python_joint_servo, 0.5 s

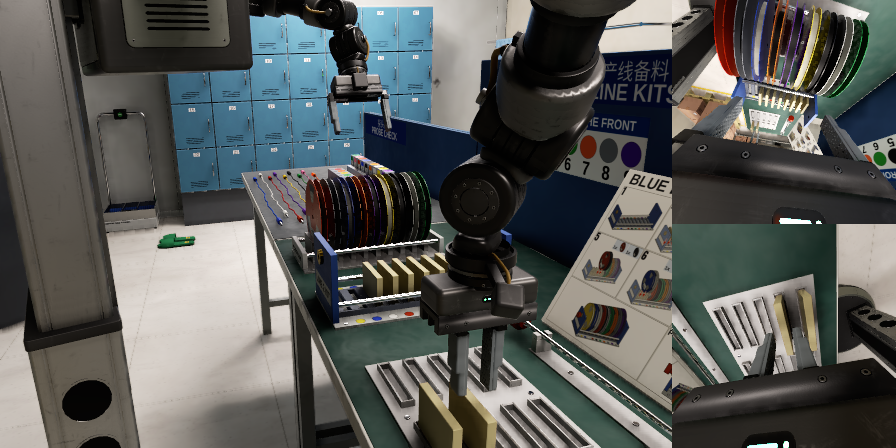R joints 67 72 -123 118 -40 -29 48, 261 -447 88, 0 1 -100, -97 24 0, 25. L joints 92 42 -107 95 -55 23 42, 523 215 293, -12 -48 -87, 97 -24 0, 110. Torso joints 924. Base. Camera -99 -819 413, 45 85 -28, 88 -47 -3
right.servo_j([1.164, 1.265, -2.146, 2.063, -0.701, -0.509, 0.834])
right.gripper.move(0.025)
left.servo_j([1.612, 0.741, -1.862, 1.655, -0.963, 0.410, 0.741])
left.gripper.move(0.110)
torso.move(0.924)
base.move(0.000, 0.000, 0.000)

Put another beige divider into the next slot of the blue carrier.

right.servo_j([1.095, 1.212, -2.148, 1.990, -0.623, -0.510, 0.805])
left.servo_j([1.611, 0.741, -1.863, 1.651, -0.963, 0.411, 0.739])
